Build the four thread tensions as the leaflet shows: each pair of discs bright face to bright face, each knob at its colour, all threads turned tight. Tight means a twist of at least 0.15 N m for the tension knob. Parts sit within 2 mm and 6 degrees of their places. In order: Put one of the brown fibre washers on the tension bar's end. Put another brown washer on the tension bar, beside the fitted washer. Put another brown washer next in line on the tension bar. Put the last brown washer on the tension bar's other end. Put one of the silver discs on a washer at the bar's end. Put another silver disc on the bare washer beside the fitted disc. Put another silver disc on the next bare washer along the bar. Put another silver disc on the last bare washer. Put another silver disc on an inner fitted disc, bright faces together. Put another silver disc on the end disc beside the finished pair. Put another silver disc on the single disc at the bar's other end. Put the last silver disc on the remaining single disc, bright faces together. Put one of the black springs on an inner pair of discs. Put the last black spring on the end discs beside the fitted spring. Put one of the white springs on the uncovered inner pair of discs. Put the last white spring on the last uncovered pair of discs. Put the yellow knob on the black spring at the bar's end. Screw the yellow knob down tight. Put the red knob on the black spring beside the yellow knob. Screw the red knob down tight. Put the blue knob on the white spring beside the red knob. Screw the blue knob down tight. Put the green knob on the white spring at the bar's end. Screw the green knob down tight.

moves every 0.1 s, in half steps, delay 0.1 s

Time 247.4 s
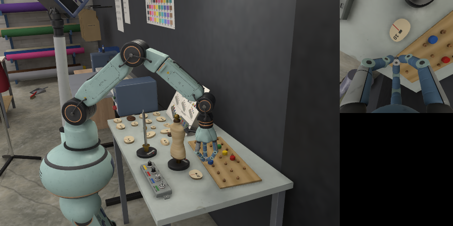C521 R525665549500600500588499547012t500486645i512507646m488506646e461548567

R388512455499516502500
R384514457499512502500
R390514463499510502500
R400516469499508502500
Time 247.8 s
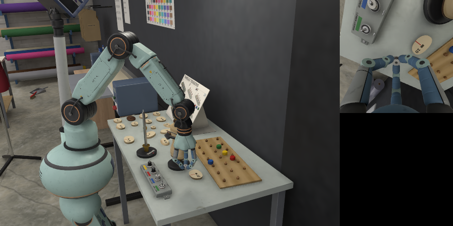C521 R501668539500600500592500538012t500486645i512507646m488506646e450540562

R418516474
R436516480499502502500
R453516485
R474516492500502500500
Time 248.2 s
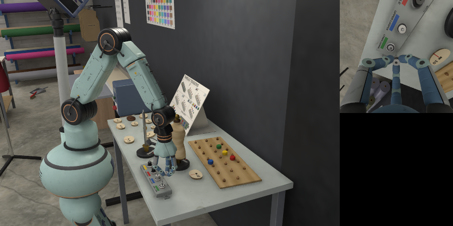C521 R487672534500600500593500536012t500486645i513507646m488506646e445538559

R490516497
R498512499
R500508500
hold
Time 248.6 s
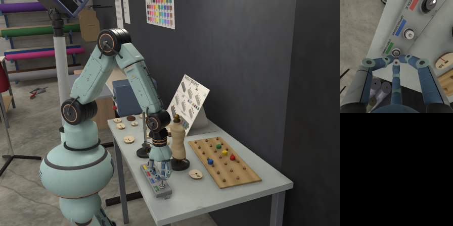C521 R485674534500600500594500535012t500486645i513507646m488506646e446539558

hold
hold
R500502500
R500504500
R500506500
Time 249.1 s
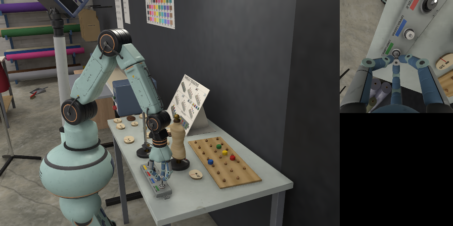C521 R485675534500600500594500535012t500486645i513507646m488506646e447539558

R500506500
R499506502
R499506502
R500506500
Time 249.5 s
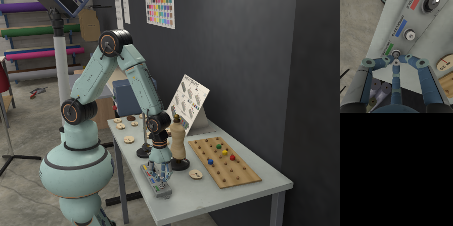C521 R485676534500600500594500535012t500486645i512507646m488506646e447540557

R500506500
hold
hold
hold
R500504500
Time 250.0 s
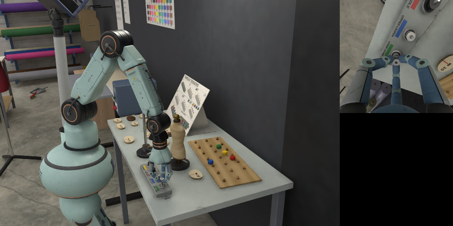C521 R485677534500600500594500535012t500486645i512507646m488506646e448540557

R500510500
R500512500
R500512500
R500512500
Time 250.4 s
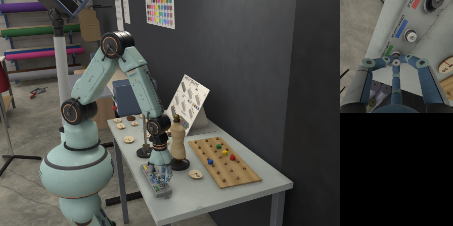C521 R485680534500600500594500535012t500485646i512507646m488506646e449541556

R500512500i486491491m514491491
R500510500
R500506500
hold
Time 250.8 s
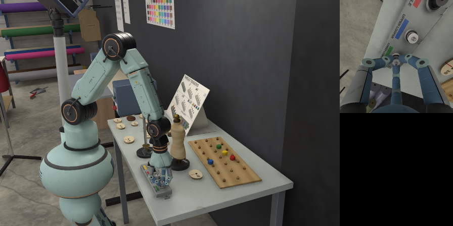C521 R485681534500600500594500535012t500485646i513506646m488506646e451543556

hold
Rt500509496i489494494m511494494
Rt500503499i496498498m504498498
Rt500499500i501500500m499500500
Rt500497500i503501500m497501500
Rt500495500i504502500m496502500
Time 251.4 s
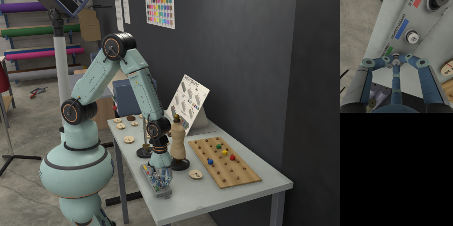C521 R485681534500600500594500535015t500484646i514507646m487507646e451543556

Rt500487500i510507500m488507500
Rt500490500m490506500
hold
hold
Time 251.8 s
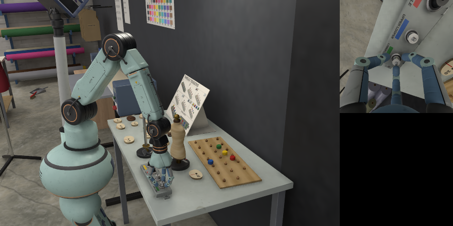C521 R485681534500600500594500535037t500472646i523513646m477513646e451543556

Rt500500501
R500498500
R500486500
R500472500
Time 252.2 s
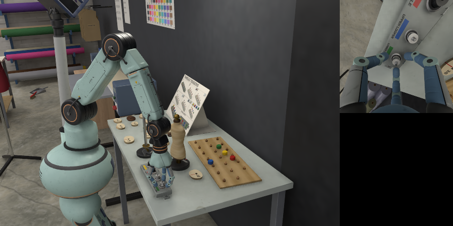C521 R485680534500600500594500535040t500472647i525514646m476513646e450542556

R505464503
R517464507
R537466516502498501500
R557468525502494501500
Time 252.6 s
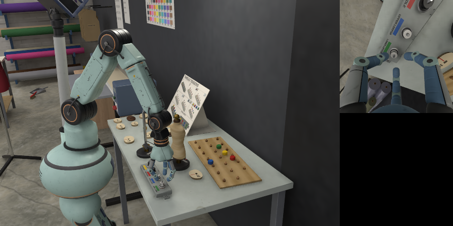C521 R489672536500600500593500536040t500472647i525514646m476514646e447539560

R582470535500490500500
R596472541500486500500
R609478548500474500500
R613486552500460500500
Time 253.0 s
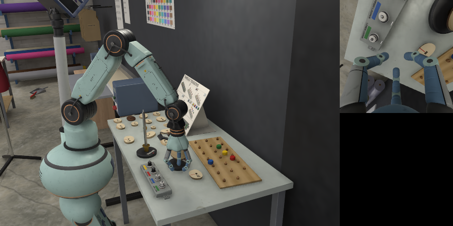C521 R512666546499600500586501551040t500472647i525514646m476514646e453542565

R613494557500450500500
R610498558501446498500
R600498559501452498500
R588496564501458498500
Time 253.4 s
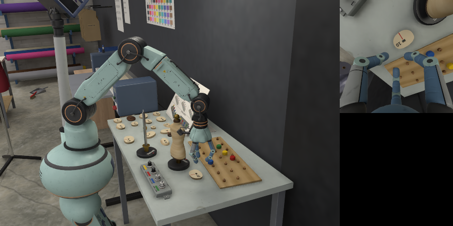C521 R532665558499600499565501576040t500472647i525514646m476514646e464551571

R578500574501466498500
R566504583501474498500
R559510595501480498500
R560516605501484498500
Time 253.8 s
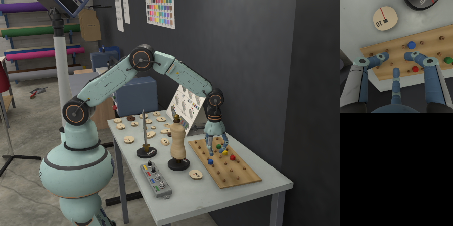C521 R547665576499600500547501588040t500472647i525514646m476514646e472561580

R555520602501488498500
R548520594501492498500
R541522583501494498500
R535524568501496498500
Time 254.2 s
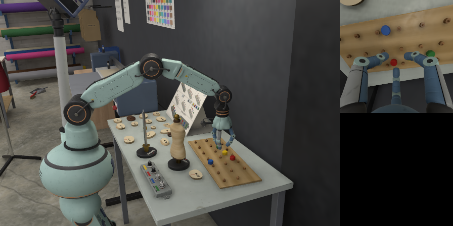C521 R558670599499600499540501592040t500472647i525514646m476514646e479573590

R528524552
R519522536
R511518518
R503516506
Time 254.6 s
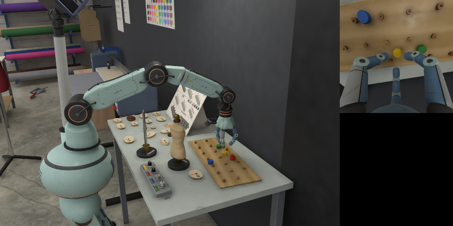C521 R562674605500600500540500592040t500472647i525514646m476514646e482581594

R499512502
R500506500
hold
hold
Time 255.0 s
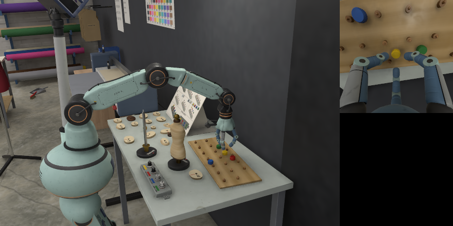C521 R562676605500600500540500592040t500472647i525514646m476514646e482582594

hold
R500512500
R502524501
R503530499
R501532498
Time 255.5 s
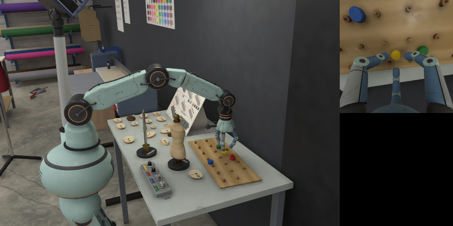C521 R562679606500600500540500592040t500472647i525514646m476514646e483585594

R500530500
R500522500
R500514500500498500500
R500508500
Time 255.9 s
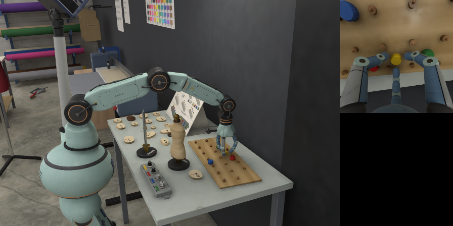C521 R562685605500600500540500592040t500472647i525514646m476514646e484588594

hold
hold
hold
Rt500506500i497498501m504498501
hold
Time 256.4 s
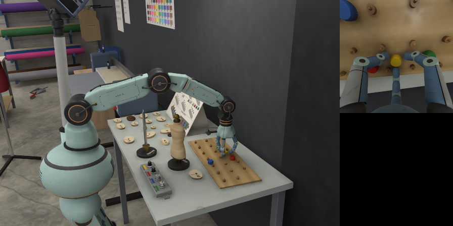C521 R562686605500600500539500592036t500475647i524513647m477513647e484588594

Rt500506499i496498500m504498500
Rt500506500i495497500m505497500
Rt500505500i495497500m505497500
Rt500505500i495498500m505497500
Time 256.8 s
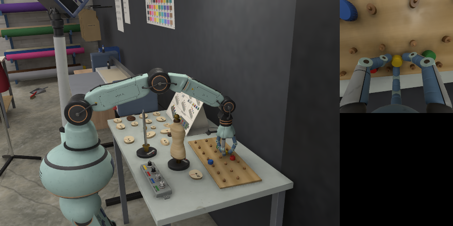C521 R562686605500600500539500592025t500481647i519511647m482510647e484588594

Rt500501500i499500500m505497500
Rt500505498i494497497m506497497
Rt500511495i486492493m513493493
Rt500513494i484490491m515492491
Ri485491492
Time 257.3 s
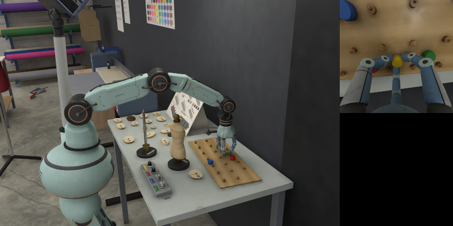C521 R562686605500600500539500592021t500483647i518510647m484509647e484588594

hold
Rm513492493
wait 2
R500492500
R500482500
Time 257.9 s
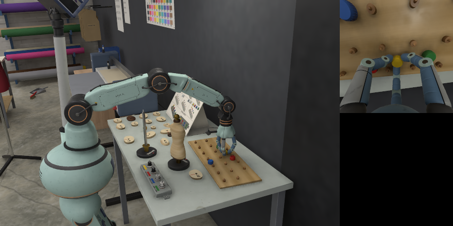C521 R562685605500600500539500592021t500483647i518510646m485509646e484588594

R498472499
R494466494
R485460482500498500500
R473458466500496500500
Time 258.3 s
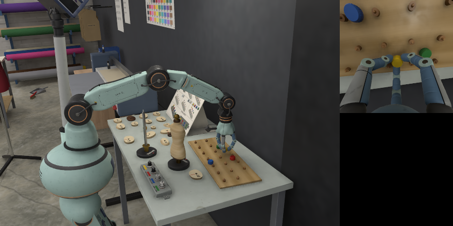C521 R561678604500600500538500592021t500483647i518510646m485509646e482581593

R462458446500492500500
R453458430499488502500m512491493
R448462418499484502500
R447468410499478502500t500513493i483491491m514490491
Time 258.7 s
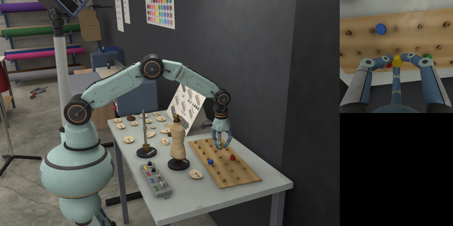C521 R553670592501600500532500595021t500483647i518510646m485509646e475566586

R442474403499472502500t500515493i481490490m516489490
R441482405501468503500t500516491i479489488m518488488
R437490412501462503500t500516492
R433496423499456502500
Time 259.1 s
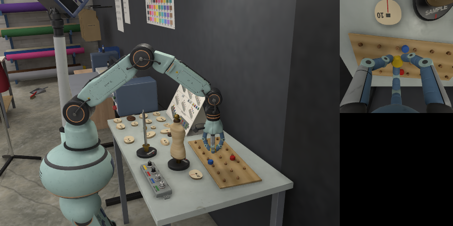C521 R539665569500600500506500600020t500484646i517510646m484509646e467555576

R421500432500448500500
R409500437500440500500
R399498443499432502500
R396496453499428502500
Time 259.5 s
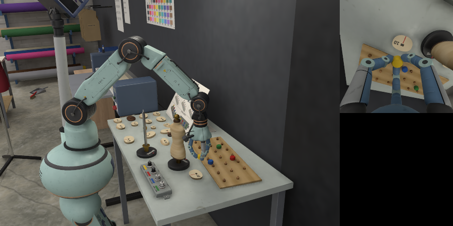C521 R520665554500600500463500593020t500484646i517510646m484509646e457545570

R402496463499430502500
R414498474499438502500
R424500492499448502500
R429502508499456502500
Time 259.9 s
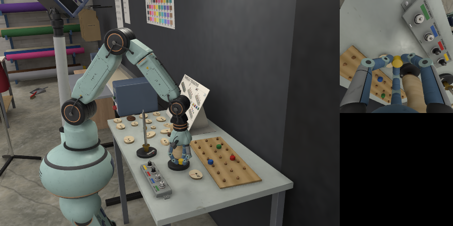C521 R500665548500600500425500566020t500484646i517510646m484509646e447537568

R433506529499464502500t500513494i483489491m516490491
R435508546500472500500t500511494i485490492m514491492
R430510566500476500500t500511495i486491493m513492493
R427512580500480500500
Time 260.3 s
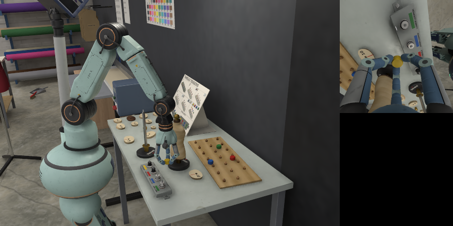C521 R485667558501600500412501547021t500483646i518510646m484509646e440532572

R431512581501486503500t500512494i484491492m514492492
R443512573501492503500
R455514559502494501500t500514493i482490490m516490491
R464516547t500515493i480489489m517489490
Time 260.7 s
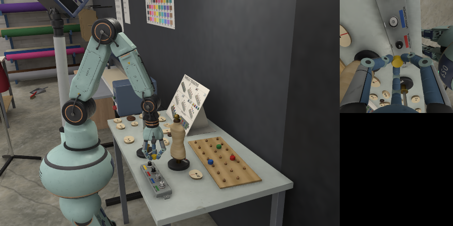C521 R473669572500600499409500540021t500483646i518510646m485509646e435529579

R480516528t500516492i479488488m518488489
R489516515
R496514507
R499508502
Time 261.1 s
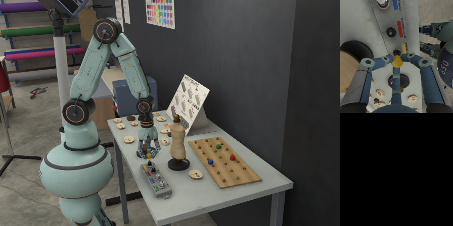C521 R469673577500600500408500540020t500483646i517510646m484509646e437530581

R502504501
hold
R500502500
hold
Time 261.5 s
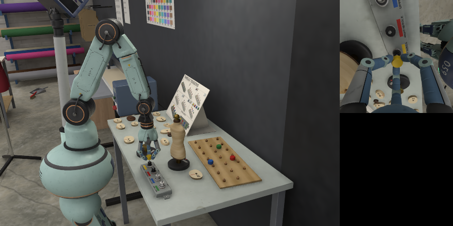C521 R469674577500600500408500540020t500483646i517510646m484509646e438531581

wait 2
R501504498
R503508499
R502508501500498500500
R500508500
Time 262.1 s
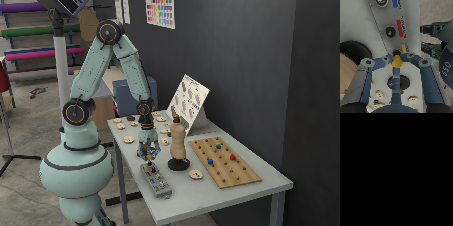C521 R469675577500600500408500540020t500483646i517510646m484509646e440531581

R498506499
R500506500
R500506500
R500506500
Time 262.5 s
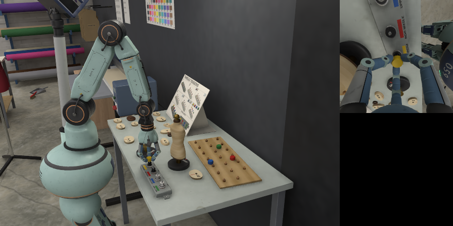C521 R469676577500600500408500539020t500483646i517510646m484509646e441532581

hold
hold
Rt501513493i483490490m516490491
R500500500t501511495i486491493m513492493
R500500500500508500500t501511495
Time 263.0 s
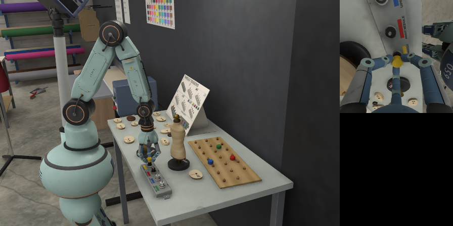C521 R469677577500600500408500539020t500483646i517510646m484509646e442533581

R500500500500544500500t501511495
R501500498500582500500t501511495
R499500497500598500500t501512495i484492492m513491493
R499500497500604500500t501514493i482490490m515490491
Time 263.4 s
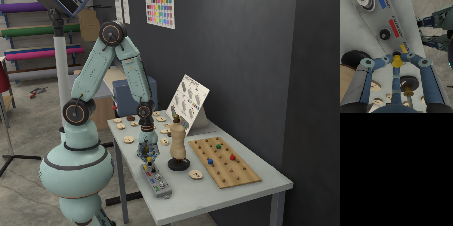C521 R469677577500600500432500573021t500483646i518509646m484509646e442532581

R498500499500604500500t501515493i480489489m517489490
R498500499500602500500t501516492i480488488m518488489
R498500499500602500500t501516492
R498500499499602502500t501516492
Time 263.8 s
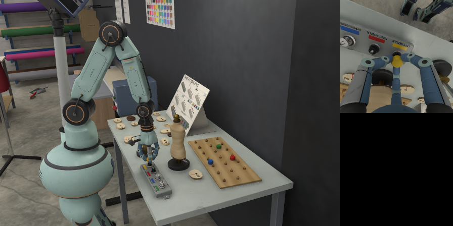C521 R469677577500600500502500600020t500484646i517509646m484509646e442532580

R498500499499604502500
R497500501500604500500
R497500501500604500500
R497500501500602500500
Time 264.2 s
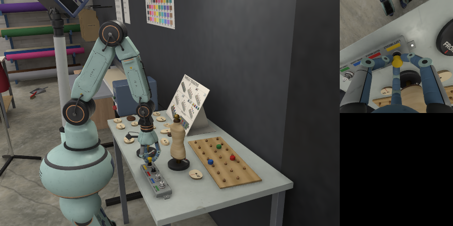C521 R469677577500600500572500569020t500484646i517509646m484509646e442532580

R499500502500602500500
R499500502500606500500
R499500502500604500500
R499498502500604500500
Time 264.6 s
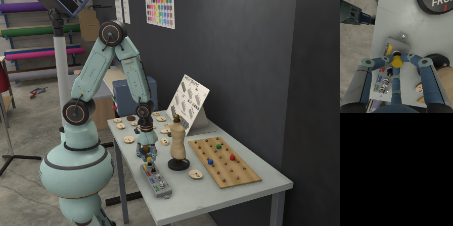C521 R468677577500600500600500498020t500484646i517509646m484509646e442532580

R499498502500602500500
R499498502500602500500
R502496501500602500500
R502496501500598500500t501516492i479489488
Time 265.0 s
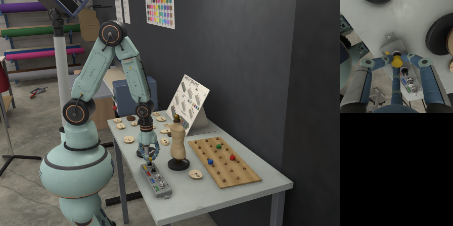C521 R468677577500600501570500428020t500484646i518509646m484509646e441532581

R500496500500560500500
R500496500
hold
hold
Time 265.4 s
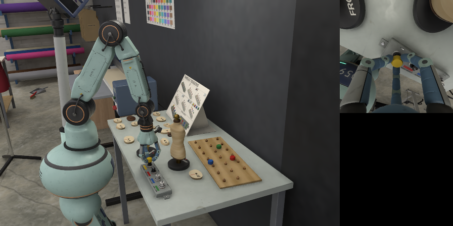C521 R468677578500600501540501408020t500483646i517509646m484509646e441532581

Rt500508496i489494495m509494495
R500496500500496500500t500501500i500499500m501500500
R500496500500492500500t500498500i502501500m498501500
R500498500500482500500t500496500i503502500m497502500
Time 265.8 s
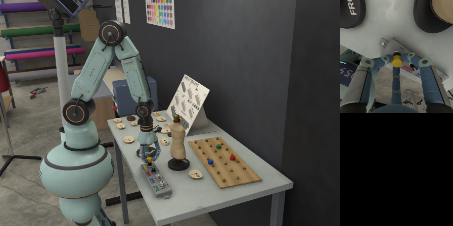C521 R468677578500600501544501410025t500481647i519511647m482510647e441532581

R500498500500450500500i503502499m497502499
R500500500500418500500
R500502500500402500500t500498500i500500499m499501500
R500502500500400500500t500498500i499500500
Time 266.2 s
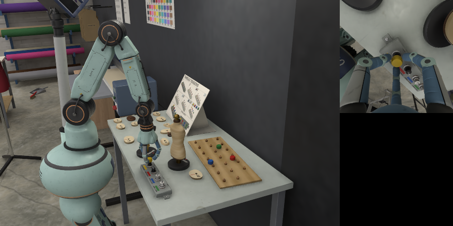C521 R468677578500600501587500451030t500478647i521512646m480512646e441532581

R500500500500398500500t500498500
R500500500500398500500
R500500500500400500500
R501502498500400500500
